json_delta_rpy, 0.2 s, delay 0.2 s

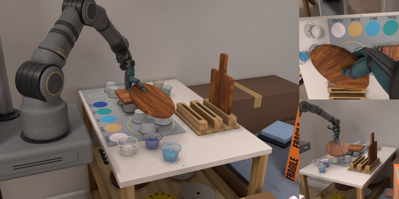R 442 234 158, 55 -70 -45, -32 33 -89, 9, tips 13 26 104, 22 48 105, 5 48 105. Base. Camera 53 -870 616, 33 86 -38, 94 -35 0

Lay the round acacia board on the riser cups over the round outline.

{"arm": {"position": {"x": -2.6, "y": 3.0, "z": -10.1}, "rotation": {"roll": -2.9, "pitch": -4.1, "yaw": 9.8}, "grip": 0.00, "middle": {"middle_x": 0.4, "middle_y": 0.6, "middle_z": 0.9}}}
